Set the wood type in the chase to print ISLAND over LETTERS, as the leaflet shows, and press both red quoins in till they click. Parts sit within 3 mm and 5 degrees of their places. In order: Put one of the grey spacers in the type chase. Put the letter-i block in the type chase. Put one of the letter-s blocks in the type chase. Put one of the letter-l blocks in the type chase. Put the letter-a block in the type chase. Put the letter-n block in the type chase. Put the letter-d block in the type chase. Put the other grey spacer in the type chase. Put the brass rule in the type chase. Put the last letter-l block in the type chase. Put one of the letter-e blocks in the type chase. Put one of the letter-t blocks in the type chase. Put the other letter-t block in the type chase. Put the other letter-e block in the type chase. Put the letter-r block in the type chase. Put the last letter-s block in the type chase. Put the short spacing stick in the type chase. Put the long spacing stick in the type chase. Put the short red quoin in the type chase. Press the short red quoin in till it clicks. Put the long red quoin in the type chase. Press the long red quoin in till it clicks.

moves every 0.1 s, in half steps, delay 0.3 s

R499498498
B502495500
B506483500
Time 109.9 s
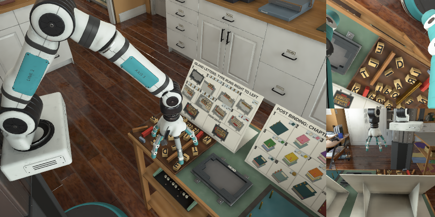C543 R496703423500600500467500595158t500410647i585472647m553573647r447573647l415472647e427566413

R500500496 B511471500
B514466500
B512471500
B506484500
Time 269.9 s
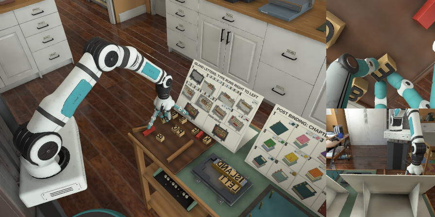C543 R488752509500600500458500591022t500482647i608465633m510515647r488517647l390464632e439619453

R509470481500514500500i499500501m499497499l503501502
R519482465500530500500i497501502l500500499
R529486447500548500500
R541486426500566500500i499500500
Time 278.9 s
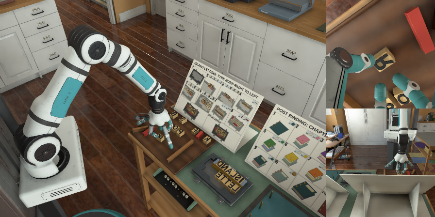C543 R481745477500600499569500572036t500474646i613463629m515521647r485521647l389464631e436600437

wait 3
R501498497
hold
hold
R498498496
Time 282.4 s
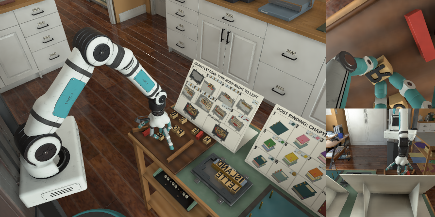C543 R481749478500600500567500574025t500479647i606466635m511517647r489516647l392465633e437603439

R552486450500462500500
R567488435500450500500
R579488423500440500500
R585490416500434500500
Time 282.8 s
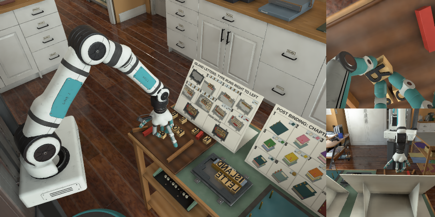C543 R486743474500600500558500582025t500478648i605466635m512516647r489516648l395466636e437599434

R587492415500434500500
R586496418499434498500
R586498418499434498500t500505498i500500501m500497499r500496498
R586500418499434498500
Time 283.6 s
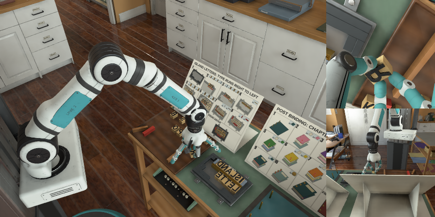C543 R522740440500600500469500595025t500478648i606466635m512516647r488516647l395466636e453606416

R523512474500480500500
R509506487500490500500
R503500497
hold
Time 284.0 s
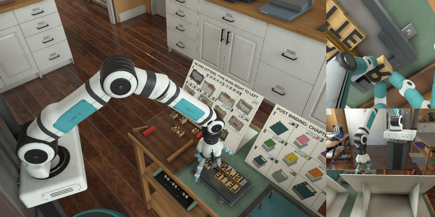C543 R535742427500600500438500579025t500479648i606465635m512516647r488516647l395466636e460613410

hold
hold
hold
hold
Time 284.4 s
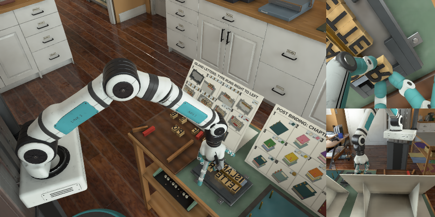C543 R537743426500600500435500576025t500479647i606465635m512516647r488516647l395466636e461614410

hold
R496514502499498498500
R496528502499496498500
R498530501
R503522501
R501514502502500499500
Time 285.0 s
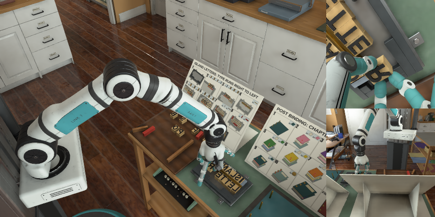C543 R536745426500600500434500575025t500479647i606465635m512516647r488516647l395466636e461615410

R500508500
R499502498
hold
hold
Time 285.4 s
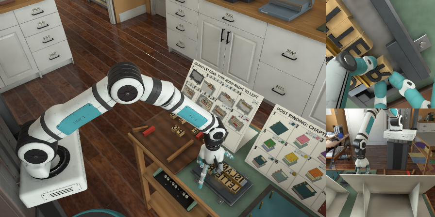C543 R537750427500600500433500575025t500479647i606465635m512516647r488516647l395466636e463618411

Rt500503499m500499500r500498500
Rt500501500m500499500r501500500
Rt500499500m500501500r500501500
Rm501501500r499501500
Rt500499500
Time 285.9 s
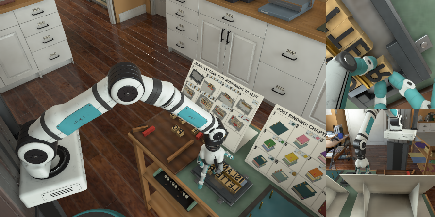C543 R537751427501600500433500575025t500479648i606465635m512516647r488516648l395466636e463618411

Rt500498500m501501500r498501500
Rt500495499m503504499r497504499
Rt500497499i503499497m503503499l496499497
Rt500499499i505499496r498502499l494498495
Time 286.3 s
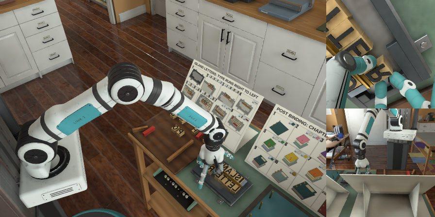C543 R537751427501600500433500575028t500477648i606465635m512518648r488517648l395466636e463618411

Ri505499495m501500500l494498495
R497498497494500496500t500501500
R494496496483504486500i501500499l497499498
R492492497474504477500
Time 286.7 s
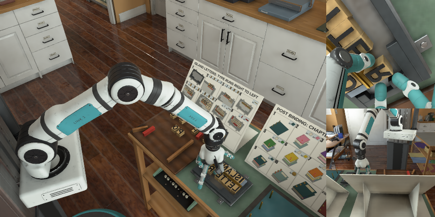C543 R537751427501600500433500575035t500474647i609464633m515521647r485521647l392465633e463618411

R494492501471502474500i502499498
R499494498478500479500i504499496l499500499
R507496492488500488500
R512498483
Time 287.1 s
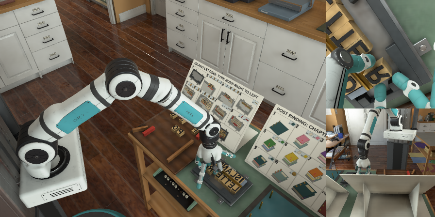C543 R536750426510599489435515575035t500475647i609465632m515520647r485520646l388463630e461615414

R511500482497500499500i502499498
R510498484
R507498490
R504498494i504499496
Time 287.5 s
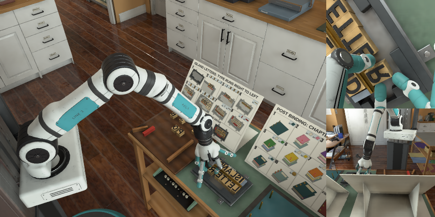C543 R538750424520596478438529573035t500475647i610465632m515520647r485521646l389464631e459615417

hold
hold
Rr499500501
hold
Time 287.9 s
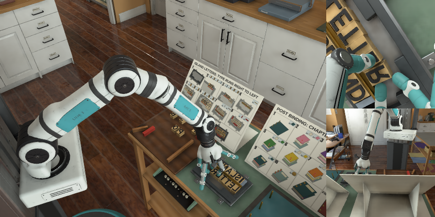C543 R540749422520595477438530572034t500475647i610465632m515520647r486520646l389464631e460615416

R497498499t500497500m502503500r497503501
R496496502t500495500m503504500r495505500
R495488502m502504500r495506500
R493474503r495506501
R492468510502504499500
R490472522504510498500r500500501
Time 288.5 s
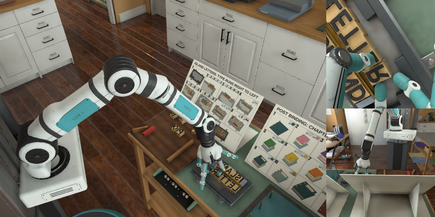C543 R539749422520595477438530572039t500472647i610465632m517522647r485521646l389464631e460615416

R486482541508522499500r502498500
R480486562513536499500r502498499
R471488587516548497500
R462490611518560496500
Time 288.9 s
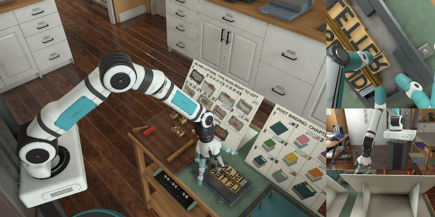C543 R538744425520596478441529575046t500470647i610465632m518525647r480527647l389464631e457611417

R456494625521568497500
R455496628521572497500
R456498627520572500500
R456500627519572503500
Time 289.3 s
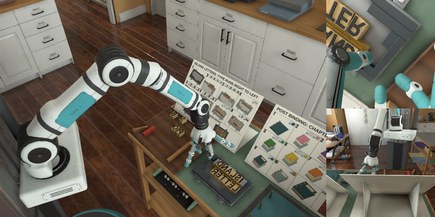C543 R532742444515597483472521594044t500470647i610465632m518525647r482525646l389464631e454611424

R458502626517572503500i504498496
R459506628517572503500
R460508617515566504500
R467508596511556506500i501500499
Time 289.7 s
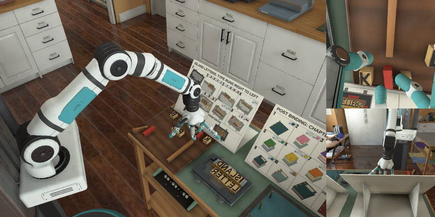C543 R522741473508599490526507596045t500470647i610465632m518525647r482525646l388464631e451615436

R475510571509542505500
R484514547506528504500
R490510526505516502500i502499498
R495504509
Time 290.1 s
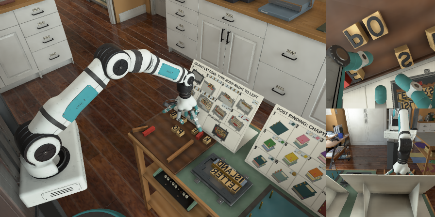C543 R514743499502600497568501573045t500470647i613463629m518525647r482525646l388464631e448622446

Ri502499498
R499498498500500500500
hold
hold
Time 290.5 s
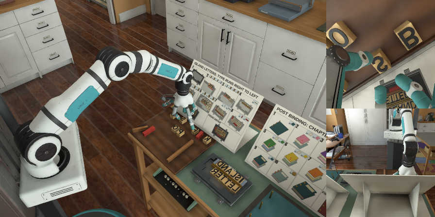C543 R511746507500600500578500562045t500470647i612463630m518525647r482525646l388464631e448626449

R498510496500494500500
R498522496500490500500
R499528498500492500500
R499524498
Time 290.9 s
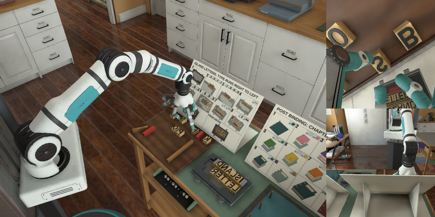C543 R511746507500600500578500562045t500470647i613463629m518525647r482525646l388464631e448626449

R497516499
R499508498
R499502498
hold
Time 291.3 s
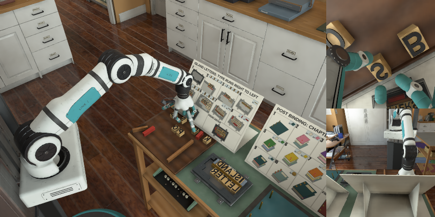C543 R511752507500600500575500566045t500470647i613463629m518525647r482525646l388464631e449630450

hold
Rt500504500m498497500r501498501l499499499
Rt500505500m497496500r502497500
Rt500505500m497496500r503496500
Rt500505500m497495500r503496500l499500499
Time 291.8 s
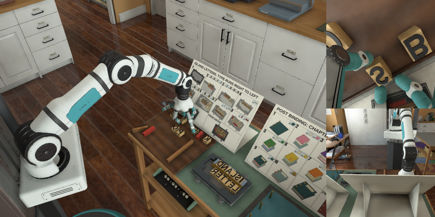C543 R511753507500600500575500566044t500470647i613463629m518525647r482524646l388464631e449631451

Rt500506500m497495500r503496500
Rt500502499m499499499r501499499
Rt500503498i498501502m498498498r502497498l501500500
Ri497501503l501500501
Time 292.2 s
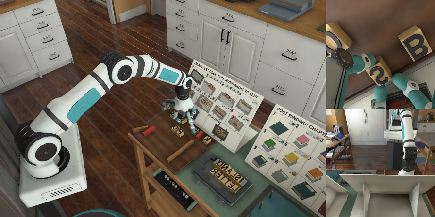C543 R511753507500600500575500566035t500475647i613463629m515521647r484521647l388463630e449631451

R499494498t500504499i497501503m498498500r503496499l501500501
R499486498i497501502m499498500
R498472496
R498458496i498501501l501500501
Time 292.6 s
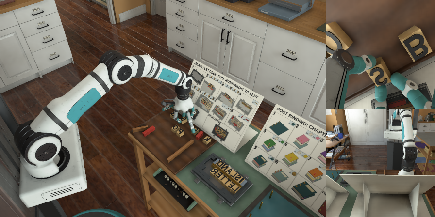C543 R511753507500600500575500566033t500476647i612464630m513519646r485521647l391464633e449631451

R493456494i497501503m498499499
R482466490
R465476485
R447484475i501500499r502495498
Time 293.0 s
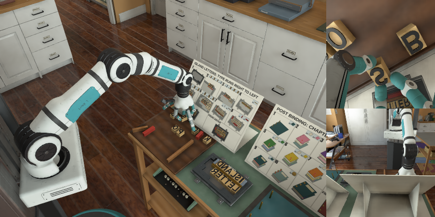C543 R511749507500600500575500566032t500477647i608465633m513518647r485521648l391464633e448628450

R436492470
R433500469
R444508473i499500500m499500500
R461516480
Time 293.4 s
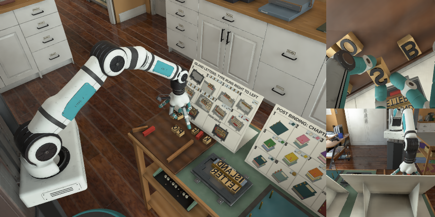C543 R504743504500600500575500566031t500477647i606466635m513518646r485521648l392464633e444618448

R477514488i498500502
R490506493
hold
Ri502500499
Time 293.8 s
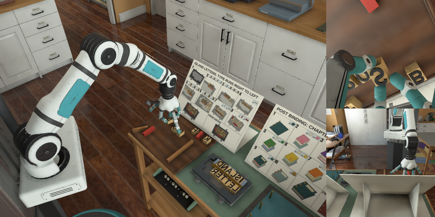C543 R493744499500600500575500566032t500477647i606466635m512518646r484521648l392464633e440612446

hold
hold
R499512498
R499526498
R497528497
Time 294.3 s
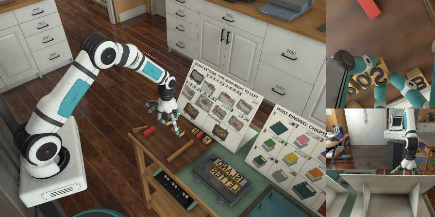C543 R491746498500600500575500566032t500477647i606466635m512518646r484521648l392464633e439611446

R497522497
R498516496
R499510498502500499500
hold
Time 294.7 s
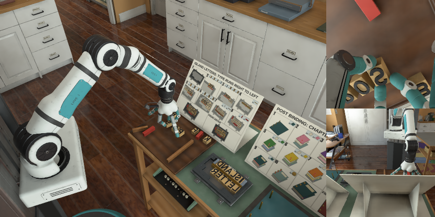C543 R491750498500600500575500566032t500477647i606466635m512518646r484521648l392464633e441614448

hold
hold
hold
hold
